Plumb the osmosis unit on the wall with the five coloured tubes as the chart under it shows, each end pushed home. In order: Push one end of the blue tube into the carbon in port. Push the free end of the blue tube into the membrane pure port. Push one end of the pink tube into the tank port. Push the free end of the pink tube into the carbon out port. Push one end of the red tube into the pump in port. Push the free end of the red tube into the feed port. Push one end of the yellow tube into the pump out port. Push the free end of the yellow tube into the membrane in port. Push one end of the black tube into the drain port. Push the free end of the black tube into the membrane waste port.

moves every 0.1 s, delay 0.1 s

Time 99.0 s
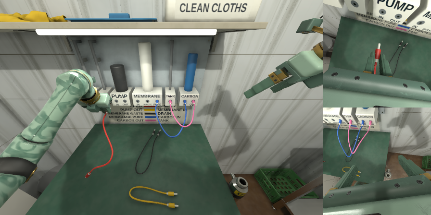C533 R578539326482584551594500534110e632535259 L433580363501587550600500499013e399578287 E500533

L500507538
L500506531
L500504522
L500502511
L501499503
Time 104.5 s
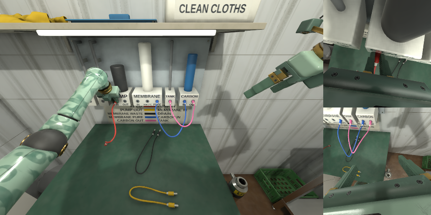C533 R578538326482584551594500534110e632535260 L431585393500586550600500499014e417568301 E500533

hold
L500503501502500500500
L500502498
L500502497
hold
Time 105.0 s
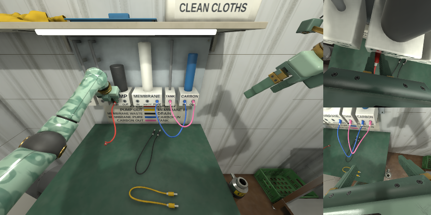C533 R578539326482584551594500534110e632535259 L431585392500585552600500499014e417569299 E500533

hold
hold
hold
L500499499500500500500
hold
hold
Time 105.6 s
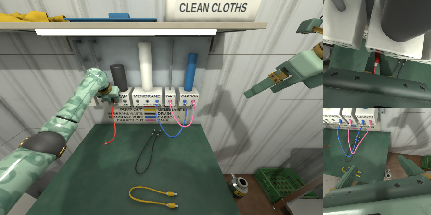C533 R578539326482584551594500534110e632535259 L431585392500585552600500499014e416569299 E500533

hold
L500499499
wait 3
L499500498
L499501497500500500508
hold
L499501497500500500510
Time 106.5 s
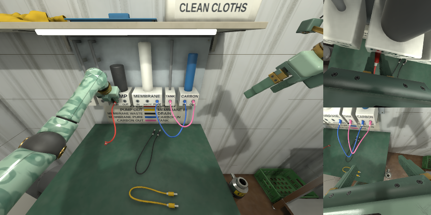C533 R578539326482584551594500534110e632535259 L431585392500585553600500499014e416569299 E500533

L499501497500500500504
L500499499
L501499500500500500506
L501499500500500500510
L500498499
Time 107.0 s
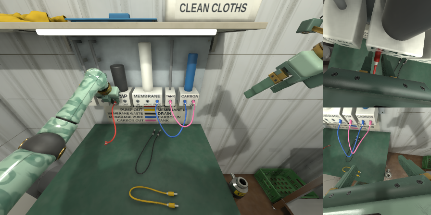C533 R578539326482584551594500534110e632535259 L431585392500585553600500499028e416570299 E500533

L499495497
L499488494
L500481488500500500504
L500478475
L498481464499499499500
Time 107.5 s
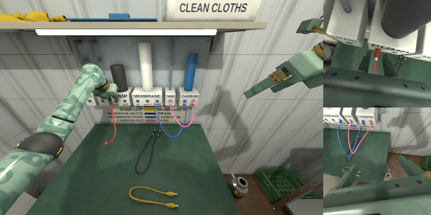C533 R578539326482584551594500534110e632535259 L431578387500585553600500499032e415569299 E500533

L491498462496493495500
L485518466491488491500
L481534477488484488500
L479542487486481485503
L478545492486480484500
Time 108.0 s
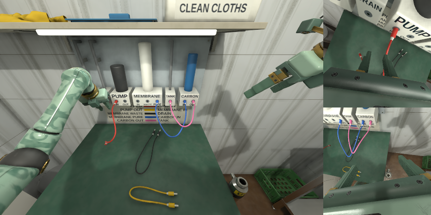C533 R578539326482584551594500534110e632535259 L424586371504591542597487520032e405576292 E500533

L478545492487480484500
L479543492489480484500
L479543493491480483500
L478544493492480482500
L479543494494480481500
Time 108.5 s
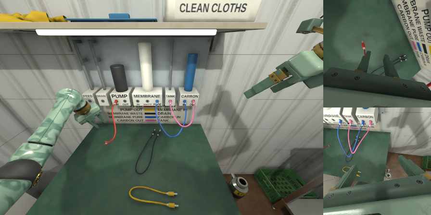C533 R578539326482584551594500534110e632535259 L412611367522594526573467559035e401583285 E500533

L479542495496480481500
L480541496498481481500
L480539497498481481500
L482535497499482483500
L486528497499486487500
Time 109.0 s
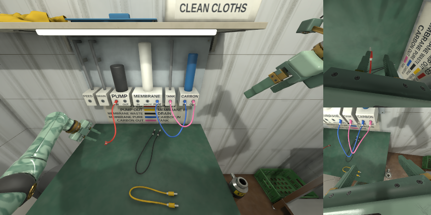C533 R578539326482584551594500534110e632535259 L401634365545583532530452582035e399589279 E500533

L490519498499491492500
L495510500500495496500
hold
hold
L500499499
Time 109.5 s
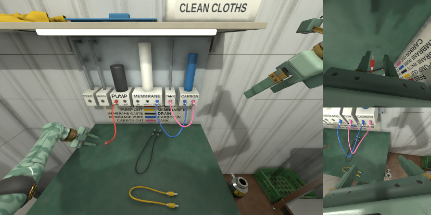C533 R578539326482584551594500534110e632535259 L397641365550578537514450586035e399590278 E500533

hold
L501499499
L507500498497500501500
L514500497493500503500
L521501496490501504500
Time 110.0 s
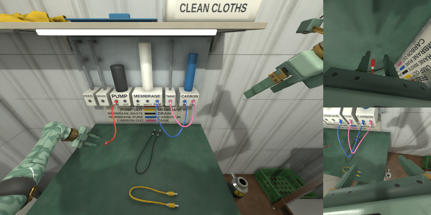C533 R578539326482584551594500534110e632535259 L400641364549580534515454587035e400591278 E500533

L525502495489501504500
L525504495492500503500
L522506497496500502500
L517506498
L514505499
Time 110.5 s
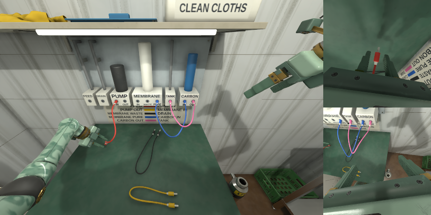C533 R578539326482584551594500534110e632535259 L412644362544587523518467593035e404593279 E500533

L508503500
L502501500
hold
L500500499500500500465
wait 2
L499499500
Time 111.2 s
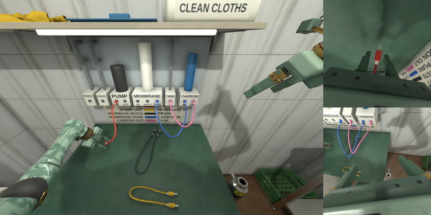C533 R578539326482584551594500534110e632535259 L415645362544587522518467593035e405595278 E500533

hold
hold
hold
hold
L498487499
L496474498500502501500e496497500
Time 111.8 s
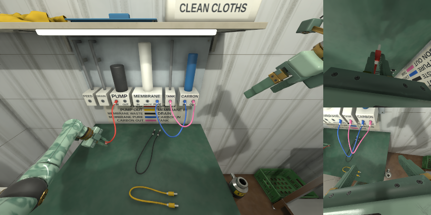C533 R578539326482584551594500534110e632535259 L415644362544587522518467593014e405595278 E500533

L492467497499507506500
L490464497499513512500
L489467498499518515500
L488472499498521517500
L488474500499521518500
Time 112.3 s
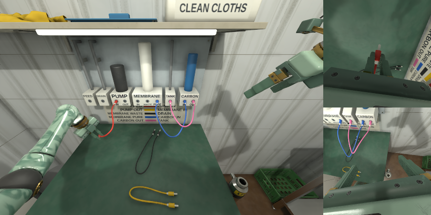C533 R578539326482584551594500534110e632535259 L409626361531594513543474586014e402589282 E500533

L487474500500521519500
L487473501501521519500
L487472502502521518500
L487473502503521518500
L487472503505521518500
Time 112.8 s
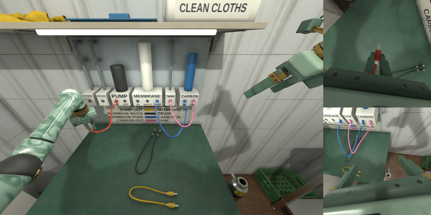C533 R578539326482584551594500534110e632535259 L402612362500600509580495560014e401580287 E500533

L488472503507521516500
L489472504509521515500
L490473504510521515500
L490472505511521515500
L490472507511521514500
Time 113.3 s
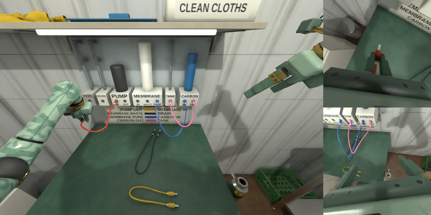C533 R578539326482584551594500534110e632535259 L396596364477592530596516524014e396578285 E500533

L491475511510520513500
L493482522509516511500
L495492532507511508500
L498499531504506504500
L500503523
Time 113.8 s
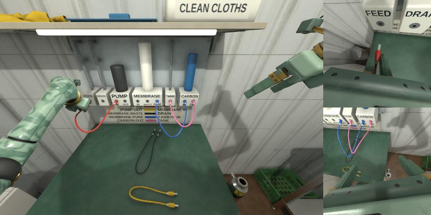C533 R578539326482584551594500534110e632535259 L392587376471581551594534500014e393576283 E500533

L501503511
L501500503500500500500
hold
L500500499
hold
hold
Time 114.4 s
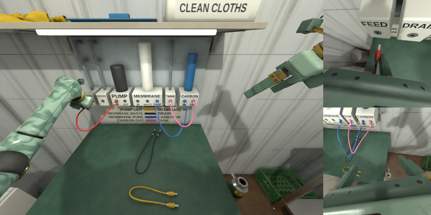C533 R578539326482584551594500534110e632535259 L392588380471580552594534499014e396574287 E500533

L499499501
L498497503501500500500
L498496504
L497496504501501500500
L497496504501501500500
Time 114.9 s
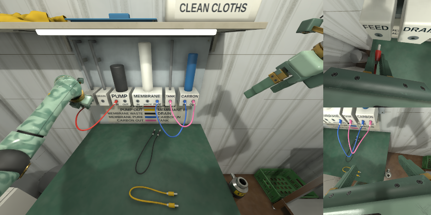C533 R578539326482584551594500534110e632535259 L391587382471580553594534499014e397574287 E500533

L498496504
L499498504501500500500
L499500505
L499500505
L499501504
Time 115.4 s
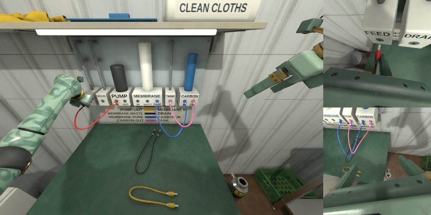C533 R578539326482584551594500534110e632535259 L390586384472579554594534499014e398572289 E500533

L499501504
L498501505
L498501505
L499501505
L499501505
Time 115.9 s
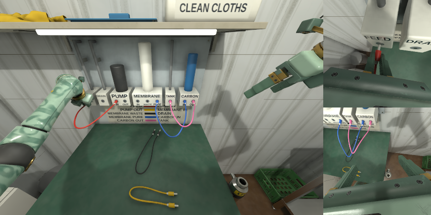C533 R578539326482584551594500534110e632535259 L389587387472579554594534499014e399571290 E500533

L499502504
L500500499
hold
hold
hold
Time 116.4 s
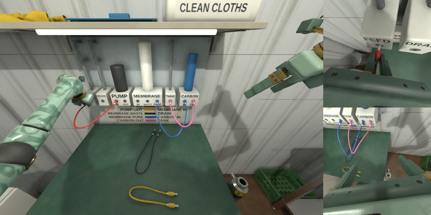C533 R578539326482584551594500534110e632535259 L389587388472579554594534499014e400570291 E500533

L500500499
hold
L500500500
L499500502
L499500505
L500501507
L499501507501500500500
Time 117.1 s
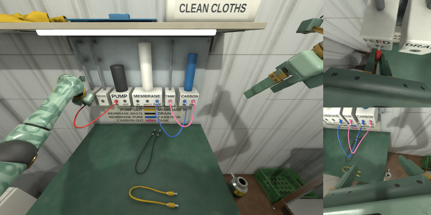C533 R578539326482584551594500534110e632535259 L389587389472579554594534499014e400570292 E500533

L499501507
L499502507
L499502509501501500500
L499502511
L499502512502500500500
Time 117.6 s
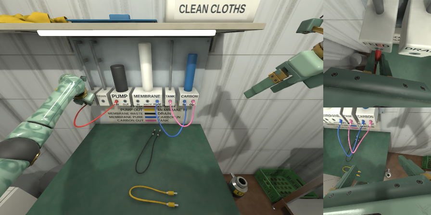C533 R578538326482584551594500534110e632535260 L389587392472579555594534498014e402569294 E500533

L499503514
L499503514
L498503515
L498503518
L499504506500500500500
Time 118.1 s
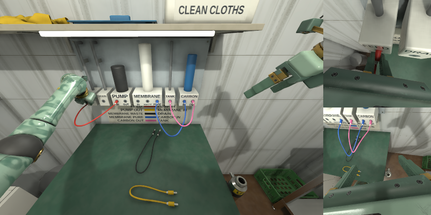C533 R578538326482584551594500534110e632535261 L389587394472579554594534498014e403567297 E500533

L499504506502500500500
hold
hold
hold
hold
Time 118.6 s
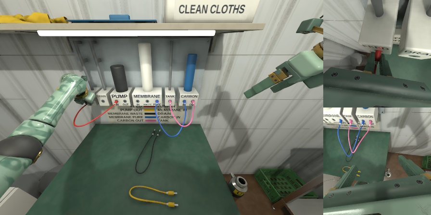C533 R578538326482584551594500534110e632535260 L389587393471579554594535499013e403568295 E500533

L500502503502501499500
L500502499
hold
hold
hold
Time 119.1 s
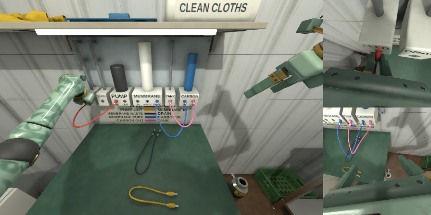C533 R578539326482584551594500534110e632535259 L389587391472578556594534499013e402569293 E500533

hold
L500500500500500500500
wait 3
L499500498500500500505
L499501497500500500510
L499501496500500500505
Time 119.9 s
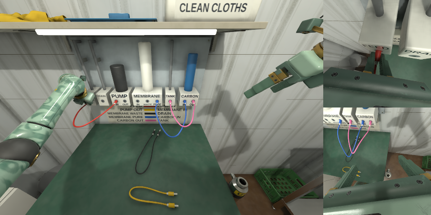C533 R578539326482584551594500534110e632535259 L389587391472578556594534499023e402569292 E500533

L500498498500500500505
hold
L501497499
L502493496
L502487491501500500503
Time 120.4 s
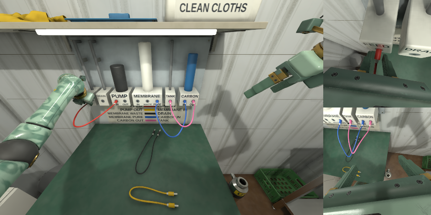C533 R578539326482584551594500534110e632535259 L389586390472578555594534499028e401569292 E500533

L504480481
L506476471
L510480462499502500500
L517487458498505499500
L531493463498509498500
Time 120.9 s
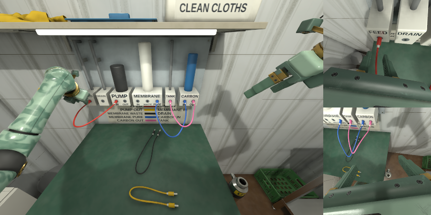C533 R578539326482584551594500534110e632535259 L393576376473578557594534497031e395573287 E500533

L543498473498512497503
L550500478497514497500
L553501480497515497500
L553502480497516497500
L553502479497516496500
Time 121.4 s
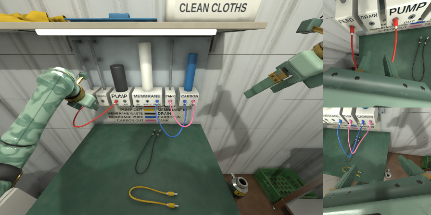C533 R578539326482584551594500534110e632535259 L418575362491580559592530474034e393577283 E500533

L552502478498516496500
L552503478498516497500e508503505
L551507477497516497500e511506505
L550512476496516497500e512510504
L547518475496516497500e513514501
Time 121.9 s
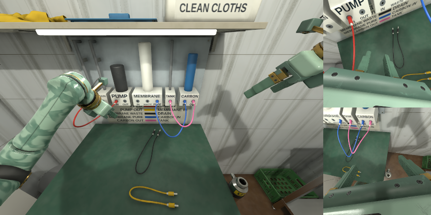C533 R578539326482584551594500534110e632535259 L446577350512583555581524447034e397579284 E500533

L544522474496517497500e514519498
L540526474497516498500e515523494
L538530473497516498500e515525491
L535531473496515498500e516526489
L533533473496515499500e518527487
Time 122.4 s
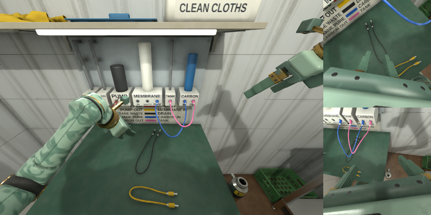C533 R578539326482584551594500534110e632535259 L469592336530585543562517423034e405590282 E500533

L532533474497515499500e518527485
L533533474497515499500e519526483
L533534473496515499500e520524482
L532534473496515499500e520523481
L532533473497515499500e520522481
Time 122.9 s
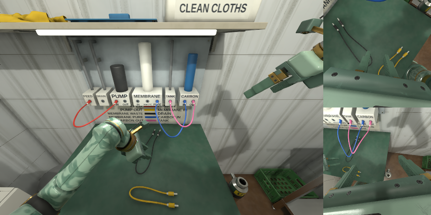C533 R578539326482584551594500534110e632535259 L488611321542587526537510408034e415605274 E500533

L531532474497514499500e520519481
L531533474497514499500
L531533474497514499500
L530532474497514499500
L528529476497513499500
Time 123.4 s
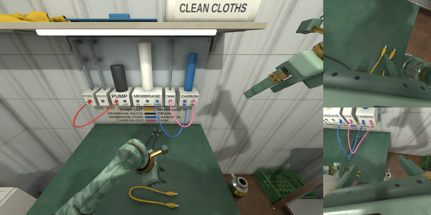C533 R578539326482584551594500534110e632535259 L505630306548587508510504401034e427615264 E500533

L522522482498510499500e516508489
L514515487498507499500e511505492
L507507493499504499500e505502496
L502502498500501500500
hold
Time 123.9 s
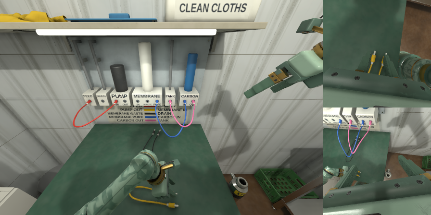C533 R578539326482584551594500534110e632535259 L514639299550587498495500400034e433618259 E500533

hold
L499499500
hold
hold
L499499501
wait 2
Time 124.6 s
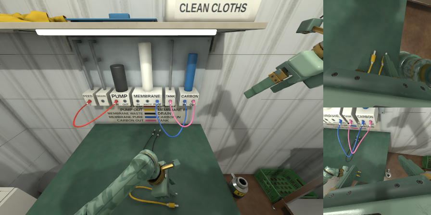C533 R578539326482584551594500534110e632535259 L514639299550587498495500400034e433618259 E500533

hold
L497512501500501496500
L495524503500502493500
L494529503500502493500
L494529502500502494500
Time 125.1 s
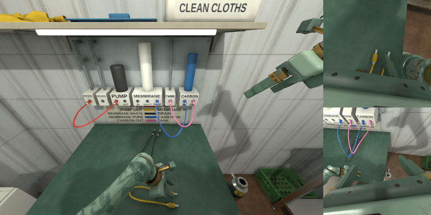C533 R578539326482584551594500534110e632535259 L513646300555583496493500400034e431619255 E500533

L496525501e500504487
L498519500
L500509500500500500500
L500502500
L500502500500500500465
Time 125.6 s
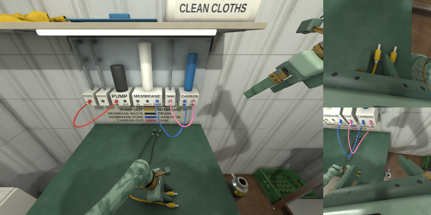C533 R578539326482584551594500534110e632535259 L511656301559581495492500400035e430621250 E500533

hold
L500502500
hold
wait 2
L498489500
L495475500500499501500
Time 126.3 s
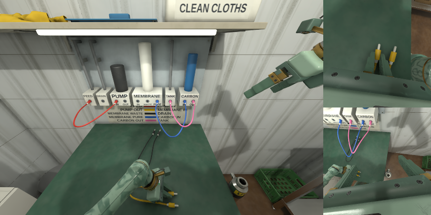C533 R578539326482584551594500534110e632535259 L511656301559580495492500400013e430621250 E500533

L495460500500495500500
L495451500499490500500e494496509
L497447500499486500500e498496511
L498447501499483500500e500494516
L496447504499481500500e502492522
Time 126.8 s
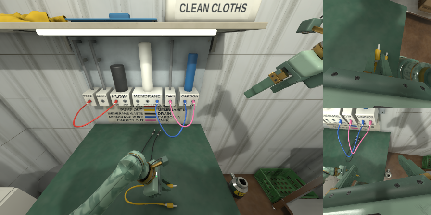C533 R578539326482584551594500534110e632535259 L509634301559581504506500400013e427619254 E500533

L493447508500479501500e502488528
L486453516500478501500e498483533
L478459524499478500500e492479534
L472466532499478500500e487478530
L469473536500479501500e484477525
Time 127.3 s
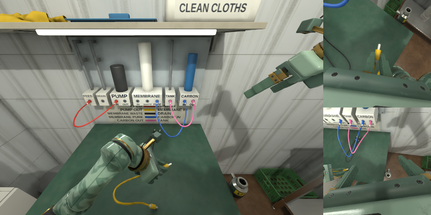C533 R578539326482584551594500534110e632535259 L502607308552581526545500411013e425611270 E500533

L466477538500480501500e483478521
L465479539500481500500e483479517
L466480539500481500500e485478516
L465479538500481501500e487478516
L465479538500481501500e489478515
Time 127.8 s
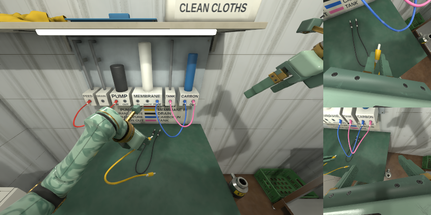C533 R578539326482584551594500534110e632535259 L484594329538582543575500434013e416599281 E500533

L465479538500481501500e491478514
L465479538500480500500
L465479538500480500500
L465479537500481501500
L465480537500481501500e502480513
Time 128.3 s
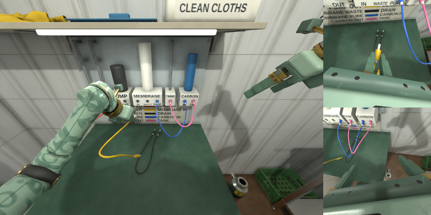C533 R578539326482584551594500534110e632535259 L464582351519583553594500467013e411586289 E500533

L467486538500482500500
L472496538500485500500
L480508536501489501500
L489519531501494501500
L495521524501497501500
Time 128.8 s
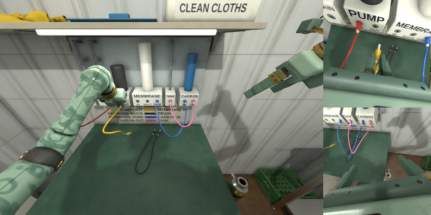C533 R578539326482584551594500534110e632535259 L448578372502583555600500496013e415578295 E500533

L499519516
L501511507
hold
hold
hold
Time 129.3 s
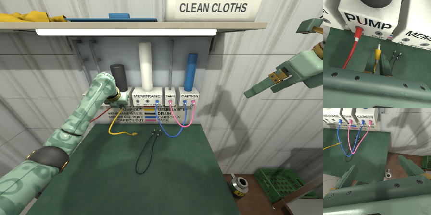C533 R578539326482584551594500534110e632535259 L446585379500583556600501499013e417580295 E500533

hold
hold
L501500499
L502500499
hold
